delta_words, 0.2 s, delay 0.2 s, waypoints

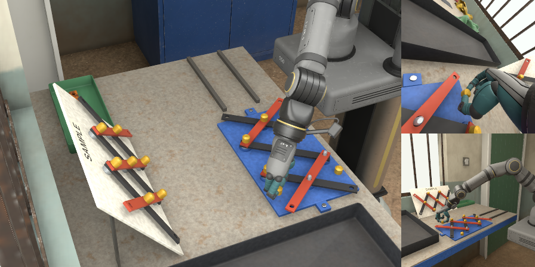R 164 802 733, 0 100 0, -53 0 -85, 5, tips 14 26 90, 15 50 92, 6 37 56. Base. Camera 830, 1 66 75, 100 -2 0

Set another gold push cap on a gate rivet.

R right 57 up 20 away 33 tipaway 0 close 5t501510496i502490494m500500498 B501499500
